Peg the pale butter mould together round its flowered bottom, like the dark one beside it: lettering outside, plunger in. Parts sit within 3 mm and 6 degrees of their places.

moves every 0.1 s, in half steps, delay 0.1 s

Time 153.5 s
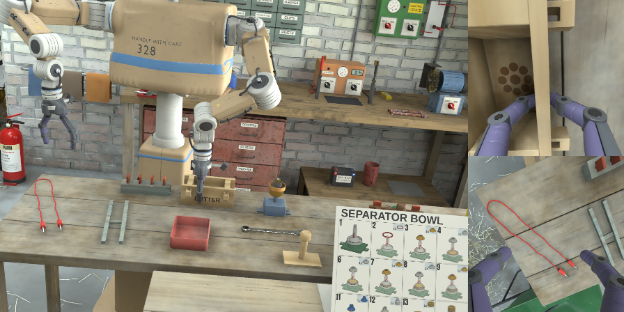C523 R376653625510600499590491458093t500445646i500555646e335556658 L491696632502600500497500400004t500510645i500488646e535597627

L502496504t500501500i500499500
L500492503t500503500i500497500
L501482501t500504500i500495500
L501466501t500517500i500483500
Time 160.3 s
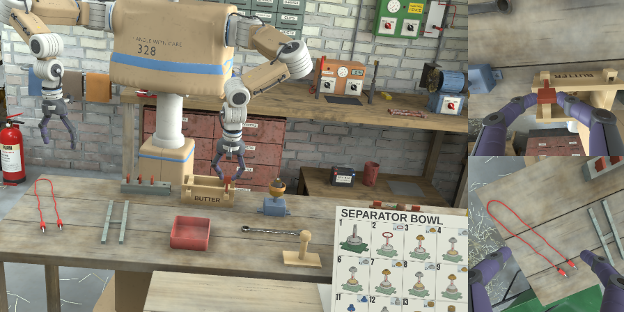C523 R376653625510600499590491458093t500445646i500555646e335556658 L513672627500599515400500503020t500520645i500483646e555570626

L503502511
L502504507e493496496
L500508506e493498496
L500508503e496508499
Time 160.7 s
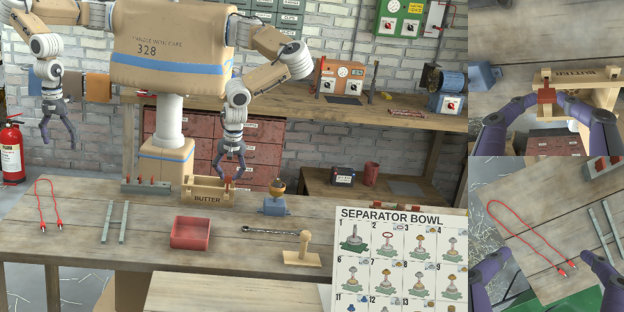C523 R376653625510600499590491458093t500445646i500555646e335556658 L514673629500599515400500503020t500520645i500483646e555570626

L500508503e497512500
L500508503497502500500e496506499
L501510501
L501510501500500500500
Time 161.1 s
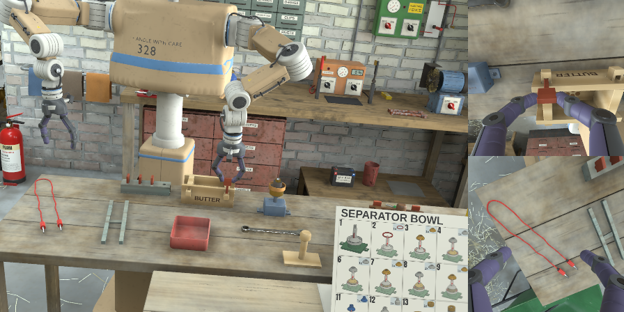C523 R376653625510600499590491458093t500445646i500555646e335556658 L514675629500599514400500504020t500520645i500483646e554571626

L500508503
L500508503
L500510503
L500510503
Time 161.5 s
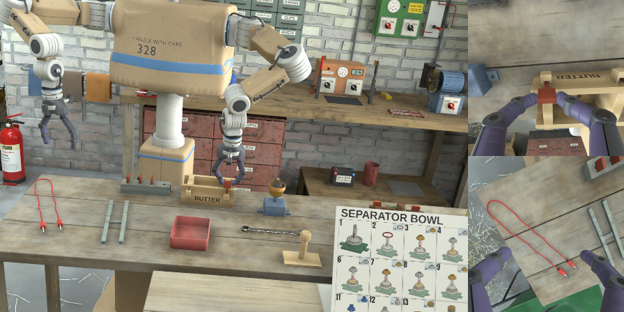C523 R376653625510600499590491458093t500445646i500555646e335556658 L514678629500599514400500504020t500520645i500483646e554573626

L500508503
L500508503
L501508501
L501508501
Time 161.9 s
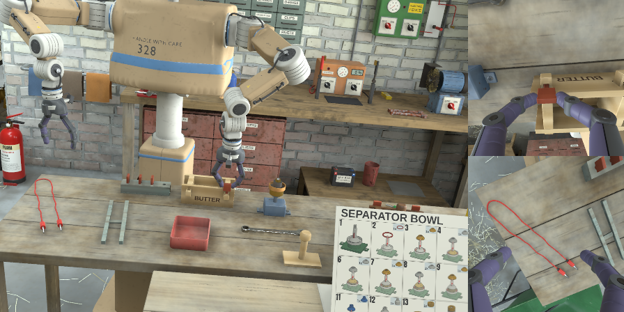C523 R376653625510600499590491458093t500445646i500555646e335556658 L513680629500599514400500504020t500520645i500483646e553575626

L500506503
L500500503
hold
hold
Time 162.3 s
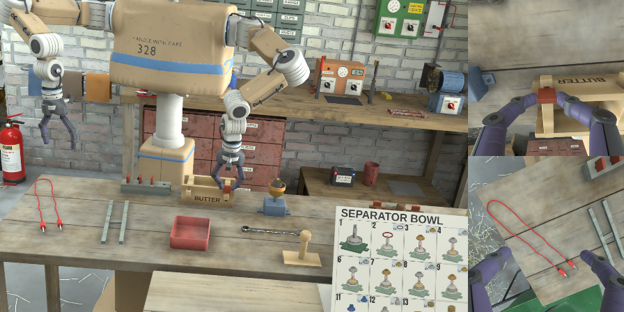C523 R376653625510600499590491458093t500445646i500555646e335556658 L514682629501599514400500504020t500520645i500483646e553576626

Lt500489497i500515495
L500496503t500496499i500506499
L500494503t500501500i500499500
L501490501t500503500i500497500
